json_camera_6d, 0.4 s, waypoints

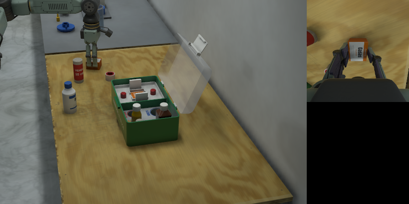R -257 -183 1941, -2 86 52, 10 -51 85, 49. Base. Camera 883, 2 -86 -51
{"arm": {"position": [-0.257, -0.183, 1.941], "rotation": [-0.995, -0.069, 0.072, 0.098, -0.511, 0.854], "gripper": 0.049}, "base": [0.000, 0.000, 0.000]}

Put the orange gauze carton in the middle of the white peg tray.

{"arm": {"position": [-0.245, -0.206, 1.905], "rotation": [-0.989, -0.096, 0.116, 0.149, -0.506, 0.849], "gripper": 0.048}, "base": [0.000, 0.000, 0.000]}
